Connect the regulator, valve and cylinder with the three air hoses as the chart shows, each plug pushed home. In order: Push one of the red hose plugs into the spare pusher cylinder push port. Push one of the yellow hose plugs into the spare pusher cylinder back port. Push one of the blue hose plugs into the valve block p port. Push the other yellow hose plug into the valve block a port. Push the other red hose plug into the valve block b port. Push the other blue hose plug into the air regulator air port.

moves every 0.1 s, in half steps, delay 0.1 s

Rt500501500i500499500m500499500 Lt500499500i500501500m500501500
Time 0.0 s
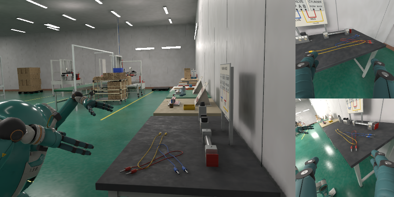C507 R434562461548538579578522441126t500425646i512574647m488574647e361599400 L430564622578536449444507418126t500575645i512426647m488426647e331595661

R512496497493502500500t500509500i500491500m500491500 L510500500510502497500t500491500i500509500m500509500
R533488489482504501500t500512500i500488500m500488500 L528502498523508492500t500488500i500512500m500512500
R542482486466508502500t500511500i500489500m500489500 L544502497538514485500t500489500i500511500m500511500
R539484487450514503500t500508499i500490499m500490499 L551502498550516482500t500491500i500511500m500511500
R530486490442516502500t500507500i500489500m500489500 L551502498556518481500t500493500i500511500m500511500
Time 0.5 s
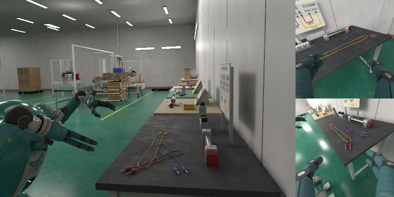C507 R442560458552557563573508433104t500438646i512560647m488560647e366580394 L438564621578542453438534429105t500562646i512440647m488440647e339589666

R521490491442516502500t500506500i500489500m500489500 L548502498556520481500t500494500i500511500m500511500
R515492493446516503500t500506500i500488500m500488500 L544500497552522483500t500494500i500511500m500511500
R509494494454512501500t500507500i500489500m500489500e495376506 L536500499544518487500t500494500i500511500m500511500
R508496493459510502500t500508500i500489500m500489500e484376515 L531502498538516488500t500493500i500511500m500511500
R506498492463510500500t500508500i500488500m500488500 L527502497535516489500t500492500i500512500m500512500
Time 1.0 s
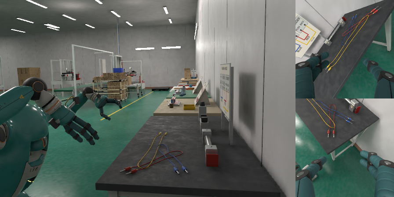C507 R446558455557579522564474428078t500448646i512543647m488543647e365543393 L450565621576551460436568465079t500552646i512456647m488456647e350578670

R503500490466510500500t500508500i500488500m500488500e447348548 L524500498533516489500t500491500i500512500m500512500
R501500488467510501500t500509500i500488500m500488500e464378556 L522500501531514491500t500491500i500512500m500512500
R501504486467508501500t500509500i500488500m500488500e485414551 L524502498533516492500t500491500i500512500m500512500
R486510458469506502500t500509500i500488500m500488500e489478512 L530502497541520491500t500491500i500513500m500513500
R470518429470504503500t500512500i500494500m500494500e490540473 L535500496547524490500t500489500i500507500m500507500
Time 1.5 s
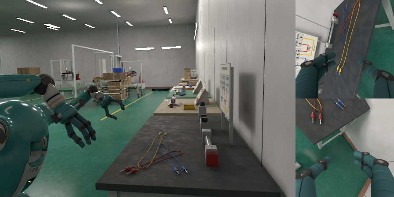C507 R445559448557582490558452434048t500461646i512526647m488526647e356516404 L457566621575557466439580501049t500540646i512473647m488473647e356570672

R466520431478504506500t500512500i500494500m500494500e486548468 L531500495541524491500t500488500i500506500m500506500
R468518449486502509500t500512500e470510493 L524502498533520492500t500487500i500504500m500504500
R469516455489502512500t500503499i500498499m500498499 L520502500529516494500t500494499i500502499m500502499
R463516448489502515500t500510497i500491497m500491497 L522502501532518494500t500490496i500509497m500509497
R452522433489502522500t500506500i500499500m500499500 L530502497542524493500t500495500i500501500m500501500
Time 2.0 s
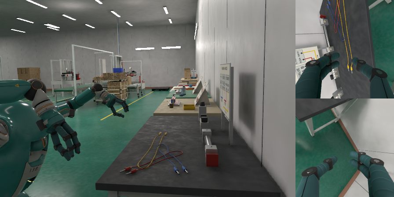C507 R436564432549584477561448440029t500474645i512520646m488520646e346517402 L464566621572563473449576540027t500525645i512480646m488480646e363560672

R442528420492502529500t500512497i500492498m500492498 L535502496549530494500t500489497i500507498m500507498
R438528415496502529500t500498501i500503501m500503501e444486519 L538502495552534493500t500482494i500513496m500513496
R435524416499502529500t500499501e452508505 L537504497552536493500t500501501i500497501m500497501
R432522413504500525500e452526497 L537504497552536496500
R437522417506500522500e453522500 L538504498552536496500
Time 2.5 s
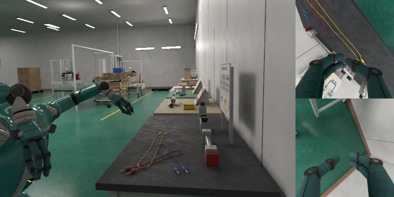C507 R420571411528592474571462441023t500479645i512518646m488518646e334515406 L473567620569570481470551581008t500513643i512487645m488487645e370549670

R449516433505500514500e461512506 L538506498551538498500
R465508457502498507500e471510506 L538508498552538500500
R483502480e486508502 L540510499552538500500
L529514501549540501500
L504516505548540503500
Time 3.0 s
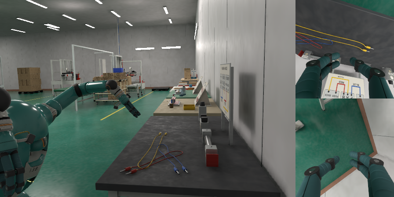C507 R410574398520595478575470441024t500479646i512519646m488519646e324519407 L483569621564576493504505600023t500521645i512480647m488480647e380533663

L480516510549540504500
L467510508549542504500
L460508508547542507500
L455508507546542509500
L452506505547542510500
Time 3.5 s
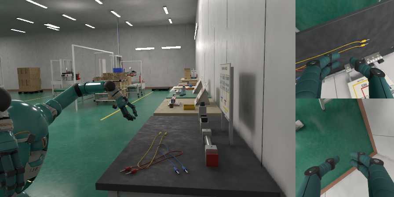C507 R410574398520595478575470441024t500479646i512520646m488520646e324519407 L475573623559581506547460579023t500521645i512480647m488480647e380534663

L449506505546542511500
L451506506543540512500
L455506507535532510500
L468502504521522508500
L484502501511510505500
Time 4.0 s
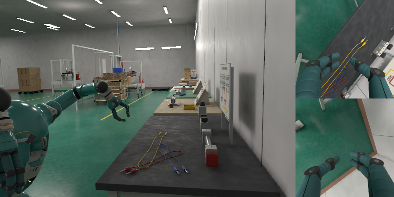C507 R410574398520595478575470441024t500479646i512520646m488520646e324519407 L462574624554583516572445542023t500521645i512480647m488480647e377539666

hold
hold
hold
hold
B501502500
B503505500
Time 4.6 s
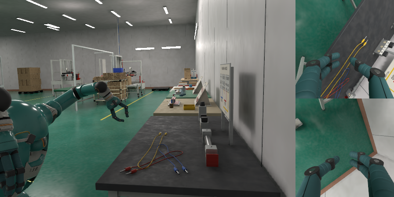C507 R410574398520595478575470441024t500479646i512520646m488520646e324519407 L462574625553583517573445540023t500521645i512480647m488480647e377538666

L500500503 B504507499
B506510499
L500500500 B508513499
B509515498
B510518498
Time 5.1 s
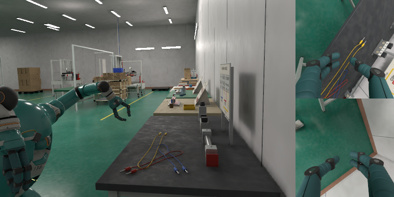C507 R413574403520595478574470440024t500479646i512520646m488520646e327519411 L466574629553583517573445540023t500521645i512480647m488480647e380538670

B512520498
B513522498
B515525497
B516527497
B517529497
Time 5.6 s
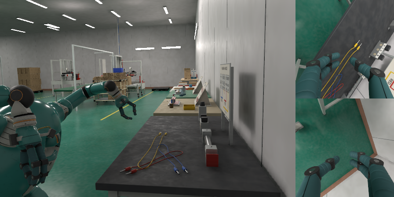C507 R420574414520595477574470440024t500479646i512520646m488520646e333519422 L475574640554583516574445539023t500521645i512480647m488480647e389538681

B518531497
B519532496
B520533496
B521535496
B521536497
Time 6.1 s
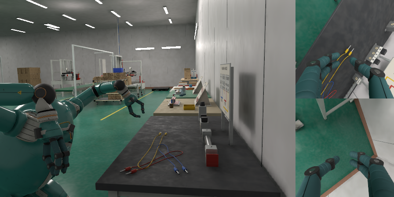C507 R431574431520595477573470439024t500479646i512520646m488520646e346519443 L489574656554583515574445538023t500521645i512480647m488480647e406538700

B522537496
B522538496
B523539496
B523539496
B523539496
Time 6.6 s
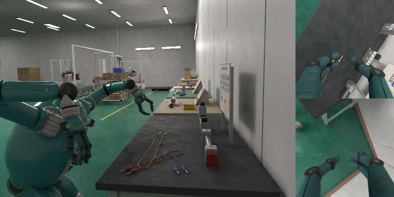C507 R442574448519595477572470438024t500479646i512520646m488520646e356519459 L503574673554583514575445537023t500521645i512480647m488480647e419538715

B523539496
B523539496
B522538496
B522537496
B522536496
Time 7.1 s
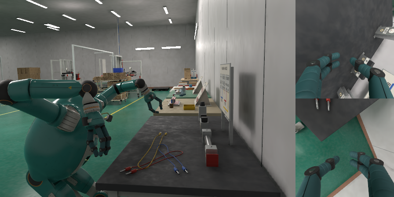C507 R456574469519595476571470436024t500479646i512520646m488520646e371519483 L521574692554583513575445536023t500521645i512480647m488480647e439538738

B522536496
B521536496
B520534496
B518532497
B518530497
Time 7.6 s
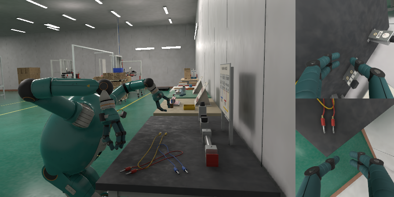C507 R468574486519595476570470435024t500479646i512520646m488520646e383519500 L536574708554583513576445535023t500521645i512480647m488480647e455538755

B517529497
B516526497
B514525498
B513522498
B512520498
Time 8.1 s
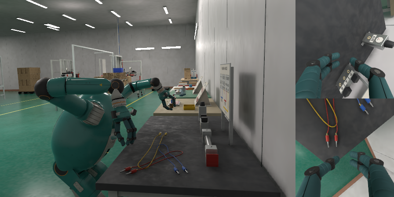C507 R477574498518595476570470435024t500479646i512520646m488520646e392519514 L547574719555583512576445534023t500521645i512480647m488480647e466538767

B510517498
B509515498
B507512499
B506510499
B504507499
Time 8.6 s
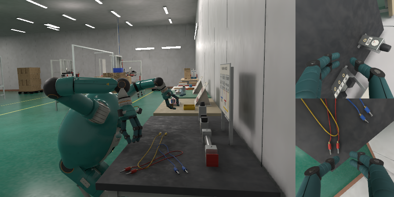C507 R482574505518595476569470434024t500479646i512520646m488520646e397519521 L554574726555583512576445534023t500521645i512480647m488480647e473538774

B502504499
hold
hold
hold
hold
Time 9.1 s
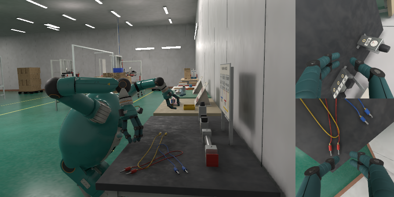C507 R482574505518595476569470434024t500479646i512520646m488520646e398519522 L554574726555583512576445534023t500521645i512480647m488480647e474538775

R498504499
R495524489506500505500
R491546479513500509500
R488570472521502515500
R488584472527502520500
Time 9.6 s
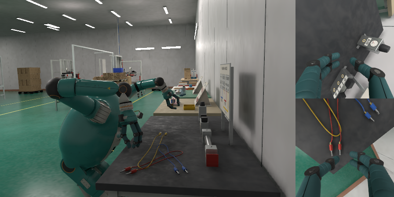C507 R481584502511598485570481431024t500479646i512520646m488520646e401520520 L554574726555583512576445534023t500521645i512480647m488480647e474538775

R491574479526500519500
R495552486519500514500
R496526495511500508500
hold
R500500500
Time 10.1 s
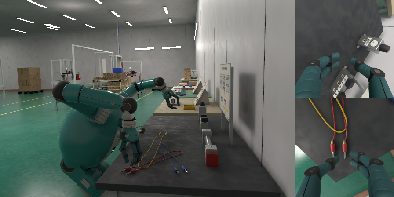C507 R479596499500600501572500430024t500479646i512520646m488520646e408523515 L554574726555583512576445534023t500521645i512480647m488480647e474538775

hold
R502502501t500504500i500497500m500497500
R510510510t500503499i500499500m500499500
R519522519499502502500t500510496i500493498m500493498
R519532519t500502499i500499500m500499500
R515540516498502499500t500508497i500494498m500494498
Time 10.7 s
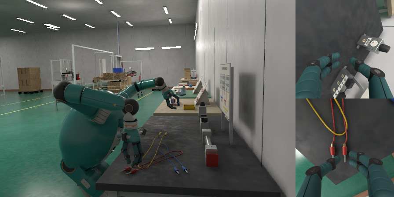C507 R482599501499600500571500430014t500485644i512516645m488516645e411524513 L554574726555583512576445534023t500521645i512480647m488480647e474538775

R509540509t500497502i500501501m500501501
R502536504t500502500i500498500m500498500
R500524500t500498503i500500502m500500502
R500510500t500502501i500497501m500497501
Rt500497501m500500501
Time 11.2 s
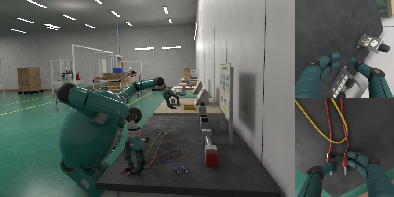C507 R483607503500600499570499429011t500486644i512514646m488514646e414524512 L554574726555583512576445534023t500521645i512480647m488480647e474538775

Ri500496501m500502501
Ri500496500
Ri500496501
R496512502i500496501
Rt500498501i500496501
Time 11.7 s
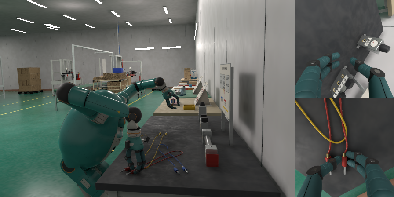C507 R484607503501600499570498429011t500484645i512510646m488514646e413524513 L554574726555583512576445534023t500521645i512480647m488480647e474538775

Ri500496500m500503500
Ri500495500
Rt500506498i500495498m500494498
R496510502t500514495i500490496m500487496
R496502502t500520491i500486493m500483494
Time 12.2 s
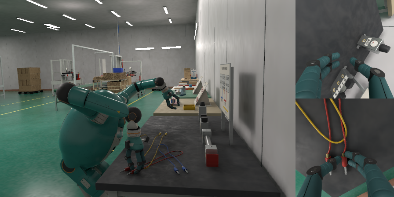C507 R484607503501600499570499429009t500485644i512508646m488514646e413524513 L554574726555583512576445534023t500521645i512480647m488480647e474538775

R499488502i500486493
R500468503i500485493m500485494e492504501
R502456504
R502470504
hold
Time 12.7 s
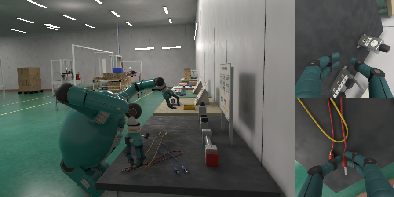C507 R484600504500600499571499429006t500486644i512507646m488511646e412525513 L554574726555583512576445534023t500521645i512480647m488480647e474539775

hold
hold
hold
hold
hold
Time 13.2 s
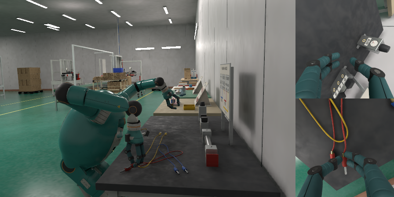C507 R484600504500600499570499429006t500486644i512507646m488511646e412525513 L554574726555583512576445534023t500521645i512480647m488480647e474539775

hold
hold
R514486522498490499500
R531474550495476496500
R542472575490462493500
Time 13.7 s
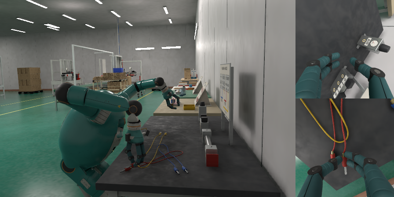C507 R486598507501600498574498433006t500486644i512507646m488511646e413525512 L554574726555583512576445534023t500521645i512480647m488480647e474538775

R547474591488452489500
R551478599488444489500
R553484600490440490500
R550488598494438495500
R548492594496438499500
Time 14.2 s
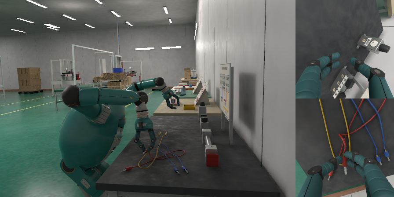C507 R500592533513599491596485478006t500486644i512507646m488511646e426531508 L554574726555583512576445534023t500521645i512480647m488480647e474538775

R548494590496438499500
R550496588497438498500e596540493
R550498588494436495500e599536503
R548498587491436491500e595530512
R549502585491438489500
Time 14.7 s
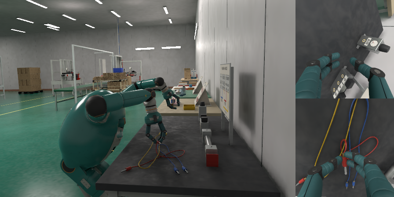C507 R512590555519598494593484532006t500486644i512507646m488511646e448539507 L554574726555583512576445534023t500521645i512480647m488480647e474538775

R550502584492440484500
R553504583497442480500
R556506583505442479500
R558508577517444483500
R561510572530446490500
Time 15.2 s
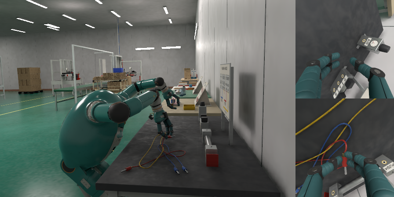C507 R528591581536593508553473581006t500486644i512507646m488511646e471550513 L554574726555583512576445534023t500521645i512480647m488480647e474538775

R566512566536448502500
R571516562539452511500e546544526
R578520552538464515500
R583526543533474516500
R574526527522484514500
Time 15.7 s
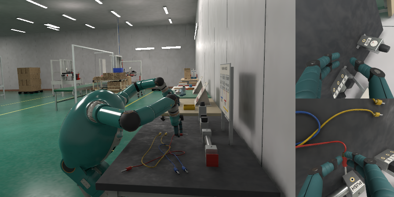C507 R547595599517585550520448583006t500486644i512507646m488511646e485563523 L554574726555583512576445534023t500521645i512480647m488480647e474538775

R557522510511494508500
R532512501
hold
R500500500
hold
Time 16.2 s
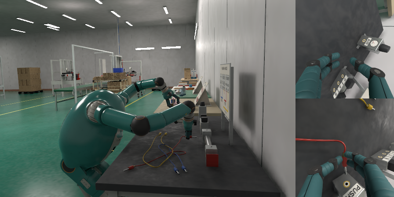C507 R557599602510582557519442580006t500486644i512507646m488511646e490566528 L554574726555583512576445534023t500521645i512480647m488480647e474538775

R501500498
R510498497
R518498493
R522498494
R523498492
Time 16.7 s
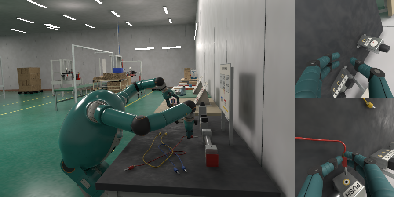C507 R560599601510582557519443580006t500486644i512507646m488511646e492566530 L554574726555583512576445534023t500521645i512480647m488480647e474538775

R522498494
R521500495498502499500
R522500496
R521500498
hold
